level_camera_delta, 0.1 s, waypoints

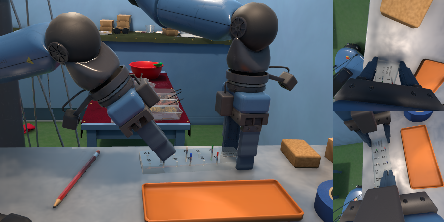R 7 236 495, 61 79 11, 18 0 -98, 2. L 139 260 539, 0 100 0, 18 0 -98, 60. Camera 276, 1 32 95, 100 -4 0

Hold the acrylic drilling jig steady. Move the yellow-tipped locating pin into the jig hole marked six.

R496490500500501500498 L500504500500498499490
